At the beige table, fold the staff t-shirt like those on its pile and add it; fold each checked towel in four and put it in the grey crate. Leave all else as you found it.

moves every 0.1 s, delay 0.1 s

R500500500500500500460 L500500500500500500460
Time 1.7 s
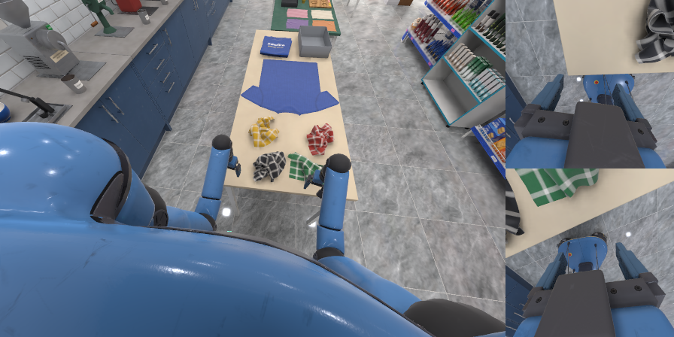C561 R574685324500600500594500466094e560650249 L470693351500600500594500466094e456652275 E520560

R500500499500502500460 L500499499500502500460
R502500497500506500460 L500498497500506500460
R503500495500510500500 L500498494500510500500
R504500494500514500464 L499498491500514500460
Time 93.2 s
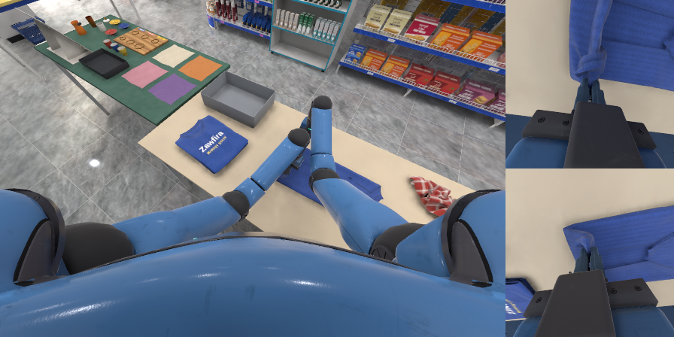C562 R568679382500600500583500444008e558631305 L540679340500600500583500445008e483634286 E500562

B471458500
B471458500
B471458500
B472458500
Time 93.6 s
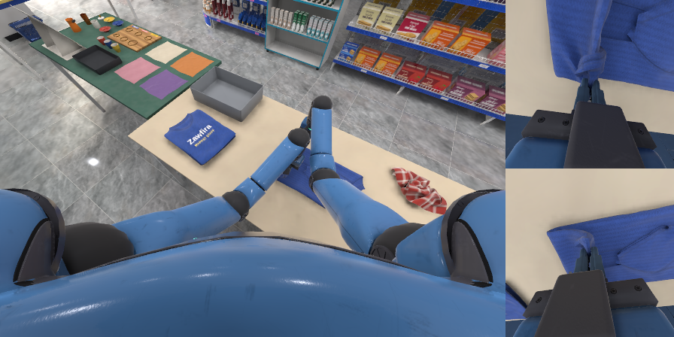C562 R568679382500600500583500444008e558631305 L540679340500600500583500445008e483634286 E500562

B472459500
B473461500
B474462500
B476464500
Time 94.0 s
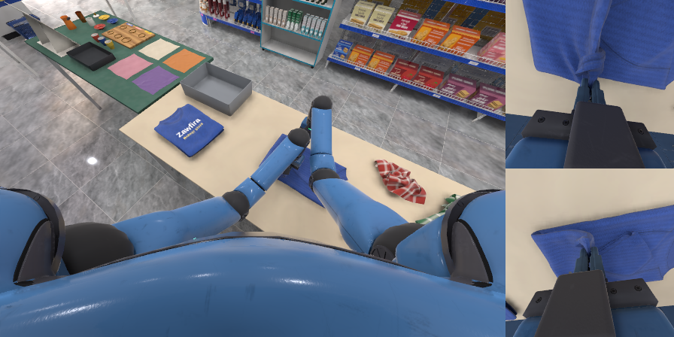C562 R568679382500600500583500444008e558631305 L540679340500600500583500445008e483634286 E500562

B478467500
B480470500
B482473501
B484477501
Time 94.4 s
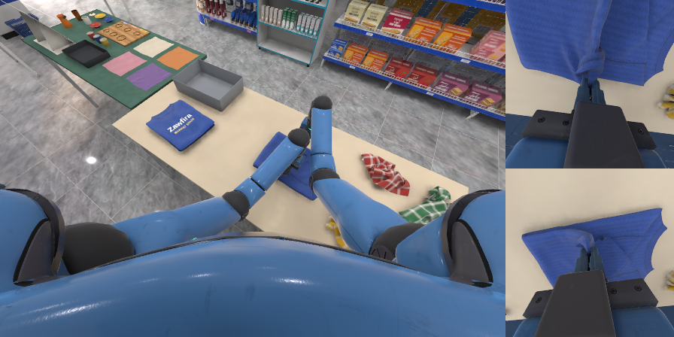C562 R568679383500600500583500444008e558631305 L540679340499600500583500445008e484634285 E500562

B486480500
B489484500
B492488500
B495492500
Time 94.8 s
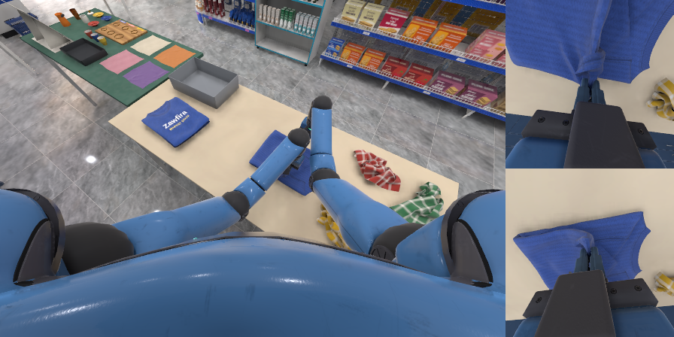C562 R568679383500600500583500444008e559631304 L540679340499600500583500445008e484634285 E500562

B497496500
hold
hold
hold
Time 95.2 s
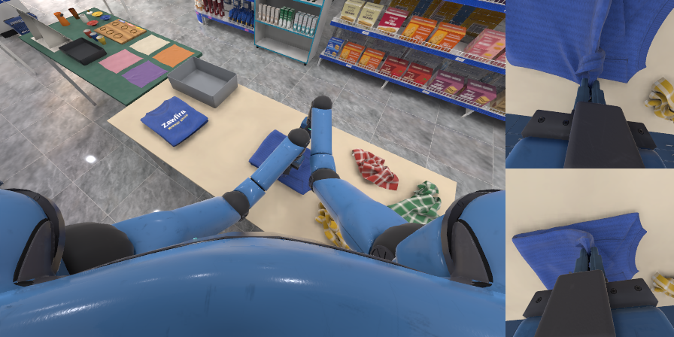C562 R568679382500600500583500444008e560631303 L540679340500600500583500445008e485634284 E500562

hold
hold
hold
hold
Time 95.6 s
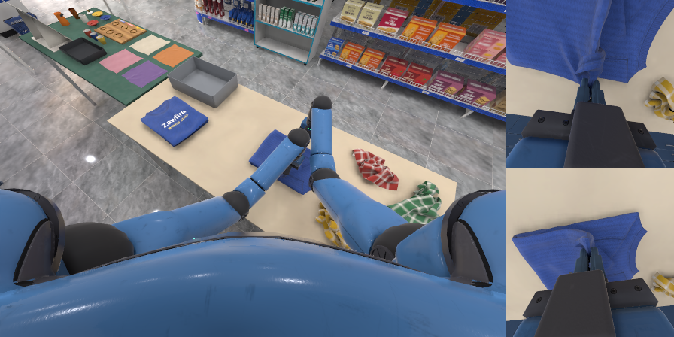C562 R568679382500600500583500444008e560631303 L540679340500600500583500445008e485634284 E500562

hold
hold
hold
R499500501 L499500501 B499499500
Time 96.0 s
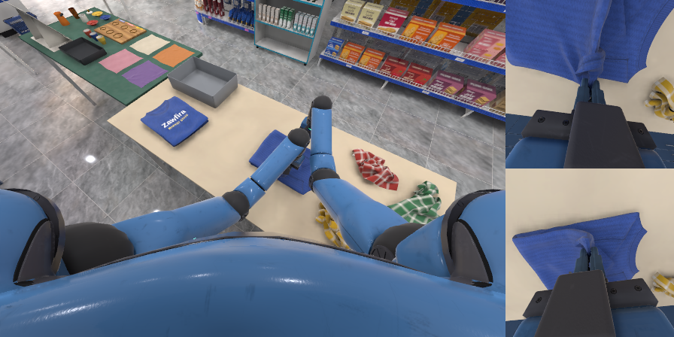C562 R568679382500600500583500444008e560631303 L540679340500600500583500445008e486634284 E500562

R497500502 L497500502 B498497500
R495499503 L495499503 B497495500
R494499504 L493499504 B496494500
R492499505 L492500505 B495492500
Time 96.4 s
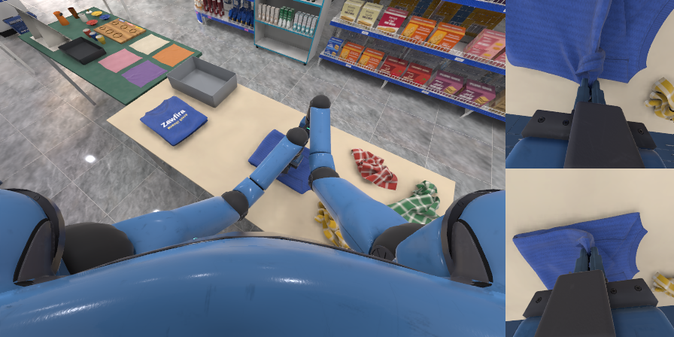C562 R567679384500600500583500444008e560630304 L539679341500600500583500445008e485634285 E500562

R490499505 L491500506 B494491500
R490500506 L490499506 B493490500
R489500508 L489499507 B492489500
R488499508 L487500508 B491488500
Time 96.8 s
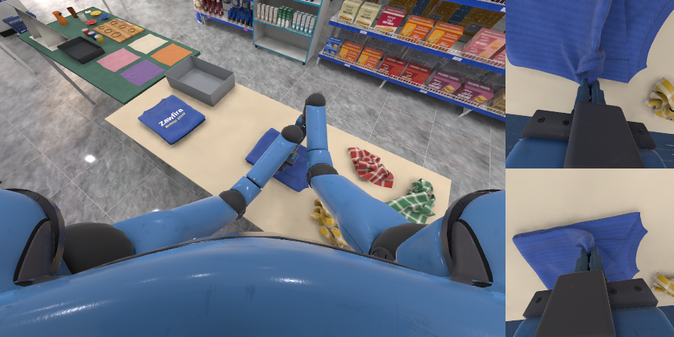C563 R562679386500600500583500444008e557628307 L534679344500600500583500445008e482634286 E500562

R488499508 L487500508 B491488500
R487499508 L487499508 B491487500
R486499508 L487499508 B492487500
R487500508 L488500508 B492488500
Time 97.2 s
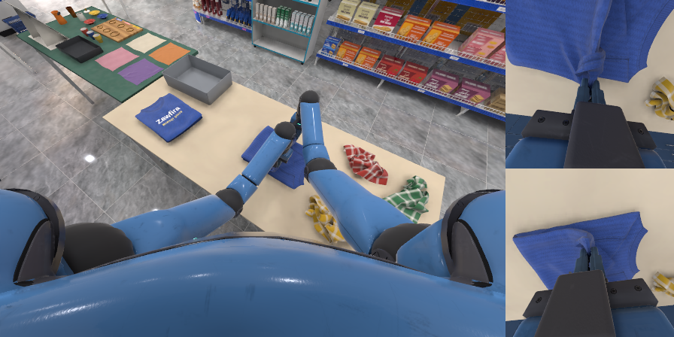C562 R556679390500600500583500444008e555625311 L529679348500600500583500445008e480635287 E500562

R488500509 L488500508 B492489500
R488500508 L488500508 B492489500
R490498507 L489500507 B493490500
R491499505 L491499506 B494491500
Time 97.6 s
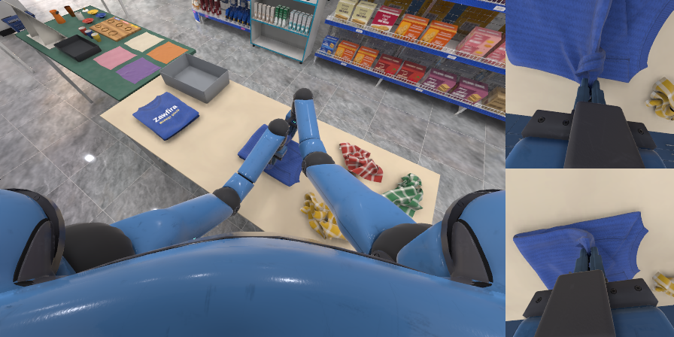C562 R551679394500600500583500444008e553621314 L523679352500600499583500445008e477635288 E500562

R492499505 L493499505 B495492500
R494500504 L494500504 B496493501
R496500503 L495500503 B497496500
R497500502 L497500502 B498498500
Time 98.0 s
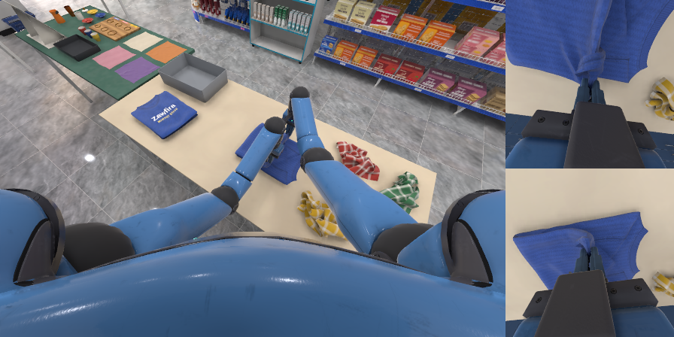C562 R548679396500600500583500444008e551618316 L520679354500600500583500445008e476635289 E500562

R498499501
hold
hold
hold
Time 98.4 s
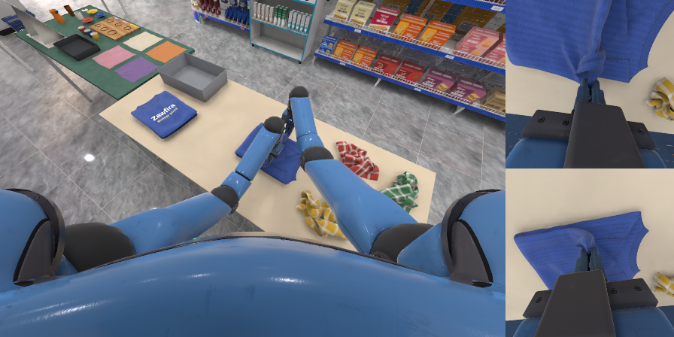C562 R548679397500600500583500444008e551617316 L520679354500600500583500445008e477635289 E500562

hold
hold
R503503498 L503503498
R508507495 L507507496
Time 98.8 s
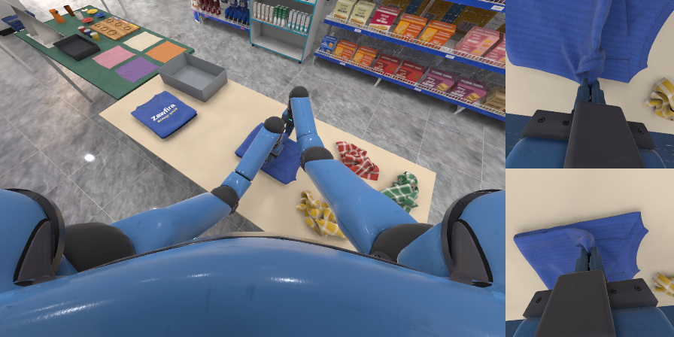C562 R548679396500600500583500444008e551617316 L520679354500600500583500445008e476635289 E500562

R513511493 L512511493
R516513492 L516513492
R517515490 L517514491
R517515491 L517515491501501499500
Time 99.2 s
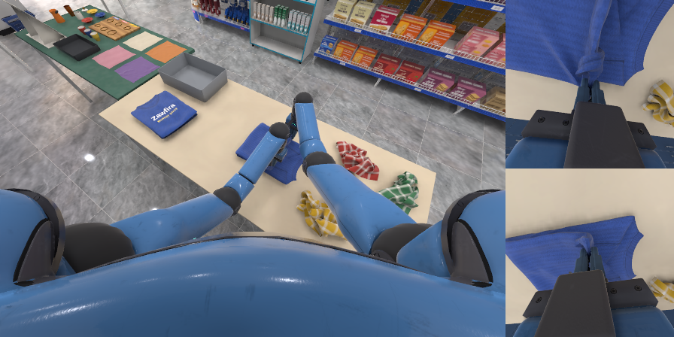C562 R554684393500600500583500444008e554621314 L526684351499600500583500445008e478635288 E500562

R516516491 L516516491
R515517491 L515517491
R514518491 L513518492
R512518491 L512518492
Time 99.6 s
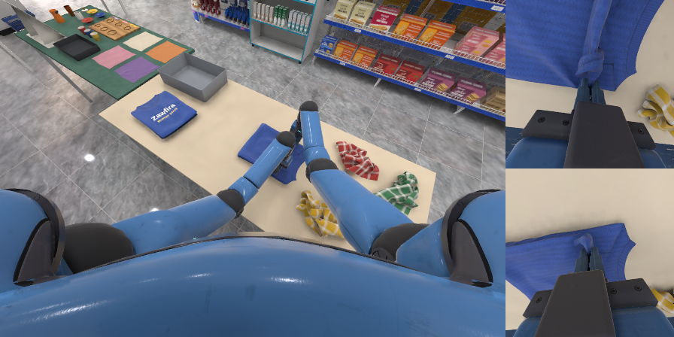C562 R561692389500600500583500444008e557625310 L533692347500600500583500444008e481635286 E500562

R510515493 L510515493
R507511495 L507510495
R503505497 L503505497
hold
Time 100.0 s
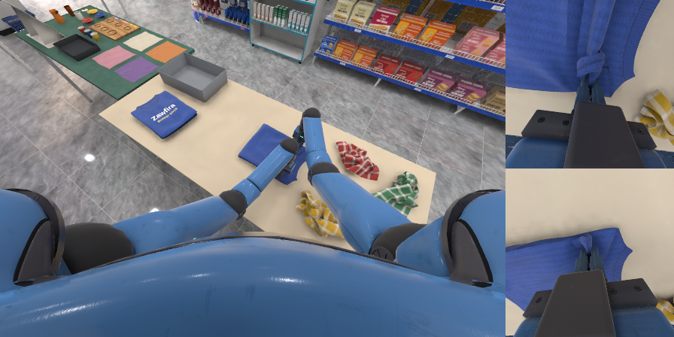C562 R565698387500600500583500444008e559627308 L536698345500600500583500444008e483634285 E500562

R500500500
hold
hold
hold
hold
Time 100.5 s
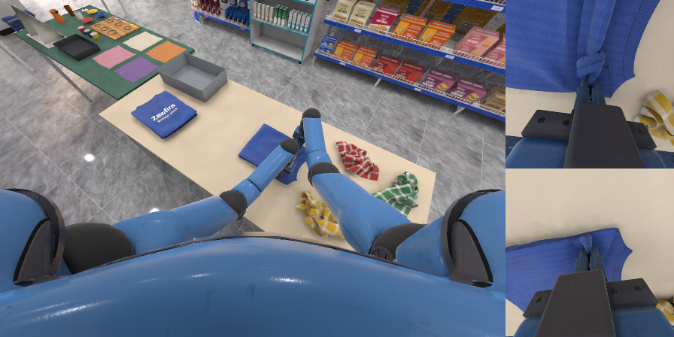C562 R565698387500600500583500444008e559627308 L536698345500600500583500444008e483635285 E500562

hold
R501501499
hold
hold
R500500500
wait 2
R501500499500501500540 L501500500500500500540
